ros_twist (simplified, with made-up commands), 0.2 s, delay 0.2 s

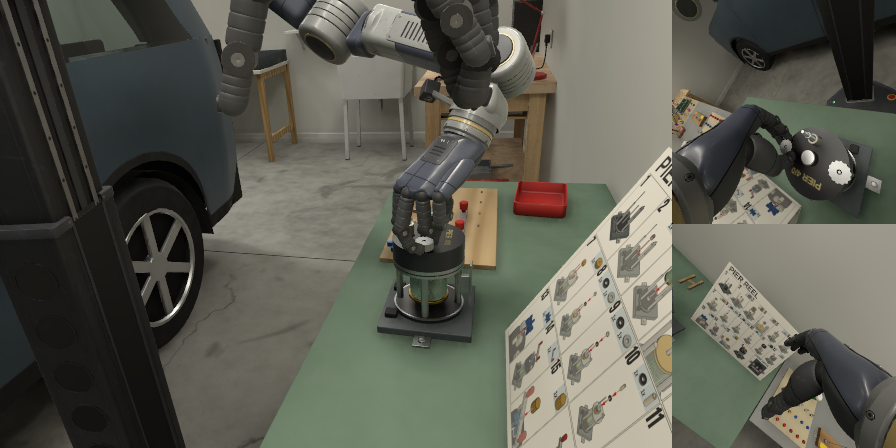R 369 -393 1248, 0 0 -100, 100 0 0, 96, tips 15 -12 123, 21 106 124, 4 106 125, -13 107 122, -28 104 102. L 432 -65 992, 0 0 -100, 80 59 0, 15, tips 16 -32 124, 23 -61 125, 7 -62 125, -10 -40 64, -21 -39 58. Base. Camera 389 -649 1288, -11 90 -42, 99 8 -8

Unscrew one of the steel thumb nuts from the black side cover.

right_twist: {linear: {x: -0.003, y: 0.003, z: 0.002}, angular: {x: 0.00, y: 0.00, z: 0.00}}
right_gripper: {position: 0.096}
right_thumb: {thumb_x: 0.000, thumb_y: 0.000, thumb_z: 0.000}
right_index: {index_x: 0.000, index_y: 0.000, index_z: 0.000}
right_middle: {middle_x: 0.000, middle_y: 0.000, middle_z: 0.000}
right_ring: {ring_x: 0.000, ring_y: 0.000, ring_z: 0.000}
right_little: {little_x: 0.000, little_y: 0.000, little_z: 0.000}
left_twist: {linear: {x: -0.002, y: 0.004, z: 0.000}, angular: {x: 0.02, y: 0.01, z: 1.96}}
left_gripper: {position: 0.000}
left_thumb: {thumb_x: -0.006, thumb_y: 0.022, thumb_z: 0.025}
left_index: {index_x: 0.002, index_y: -0.017, index_z: 0.014}
left_middle: {middle_x: 0.002, middle_y: -0.015, middle_z: 0.015}
left_ring: {ring_x: 0.000, ring_y: 0.000, ring_z: -0.013}
left_little: {little_x: 0.000, little_y: 0.000, little_z: 0.000}
cmd_vel: {linear: {x: 0.000, y: 0.000}, angular: {z: 0.00}}
